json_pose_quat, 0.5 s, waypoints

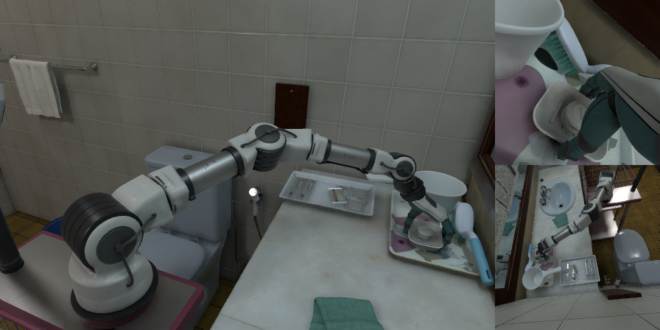R 821 -744 823, 0 0 -100, -1 -100 0, 81, tips 15 -1 124, 21 96 125, 4 94 125, -12 95 122. Camera -88 -554 1439, 82 34 -45, 38 -92 0
{"arm": {"position": [0.821, -0.744, 0.823], "rotation": [0.002, -1.000, 0.003, 0.001], "gripper": 0.081, "thumb": [0.015, -0.001, 0.124], "index": [0.021, 0.096, 0.125], "middle": [0.004, 0.094, 0.125], "ring": [-0.012, 0.095, 0.122]}}

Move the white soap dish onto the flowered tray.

{"arm": {"rotation": [-0.003, -1.000, 0.003, 0.001], "gripper": 0.096, "thumb": [0.015, -0.015, 0.122], "index": [0.021, 0.107, 0.124], "middle": [0.004, 0.106, 0.126], "ring": [-0.013, 0.106, 0.122]}}
